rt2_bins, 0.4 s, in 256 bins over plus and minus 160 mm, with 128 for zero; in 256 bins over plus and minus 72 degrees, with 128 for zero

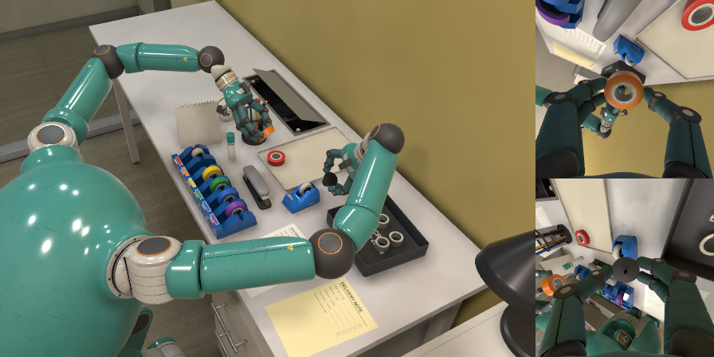R 622 -203 126, -5 56 -83, -19 -82 -54, 32, tips 0 -25 145, 12 24 146, -12 24 146. L 577 14 174, 10 -79 -61, 93 30 -22, 46, tips 0 32 145, 12 -31 147, -12 -31 147. Base. Camera -111 -808 985, 48 56 -68, 76 -65 0

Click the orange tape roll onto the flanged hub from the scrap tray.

0 104 198 165 164 125 134 221 128 128 128 128 128 128 128 128 128 103 169 193 94 106 124 193 128 128 128 128 128 128 128 128 128 128 128 128
